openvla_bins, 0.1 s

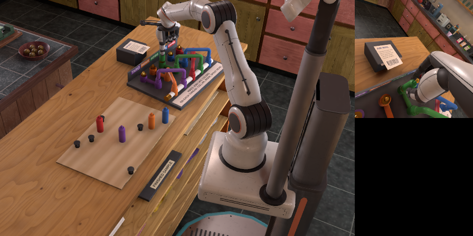R -72 -334 2084, -5 75 66, -3 -66 75, 12, tips 21 41 177, 22 88 179, 9 62 105, -14 57 94, -30 55 84. Base. Camera 1234, 5 -75 -65

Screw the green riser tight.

128 128 128 128 128 128 0 130 141 122 130 116 121 128 128 126 128 128 127 128 128 127 128 128 128
